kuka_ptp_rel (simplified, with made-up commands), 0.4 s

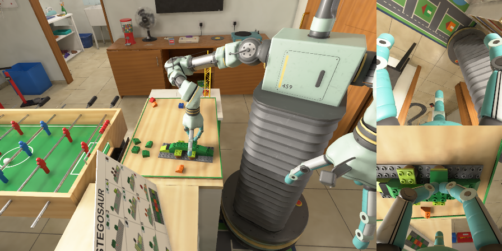R joints 25 72 -39 136 -148 113 114, 288 -347 79, 1 0 -100, 11 99 0, 69, tips 0 -7 147, 6 3 147, -98 57 126. L joints 111 25 -98 80 -110 117 -75, 529 139 340, 0 0 -100, 0 -100 0, 142, tips 0 82 147, 71 -41 147, -71 -41 147. Torso joints 370. Base. Camera 862 31 708, -64 -45 -62, -54 84 -5

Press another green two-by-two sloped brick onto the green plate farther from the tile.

R: PTP_REL {A1 1.97, A2 0.58, A3 0.68, A4 1.34, A5 1.12, A6 2.30, A7 -0.26}
R: GRIP(69.6)
R: SET_thumb({thumb_x 0.0, thumb_y 4.2, thumb_z -5.4})
R: SET_index({index_x -3.3, index_y 5.9, index_z -1.4})
L: PTP_REL {A1 0.08, A2 0.36, A3 0.16, A4 0.68, A5 -0.01, A6 -0.03, A7 0.37}
